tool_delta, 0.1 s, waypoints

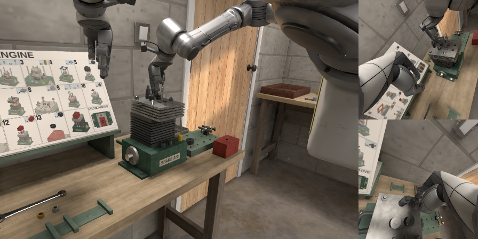R -81 166 872, 0 100 0, -35 0 94, 5, tips 16 35 134, 17 64 136, 7 49 68, -12 47 60. L -187 70 608, 1 100 0, 20 0 -98, 11, tips 15 -31 134, 16 -71 136, 7 -47 80, -11 -44 71. Base. Camera 422, 2 29 96, 100 -6 0

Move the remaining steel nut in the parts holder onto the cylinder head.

R499499499500500447503t500498500i500502499m500500500r500499500 L500500500500500500501t500500500i500500500m500500500r500500500 B500499500
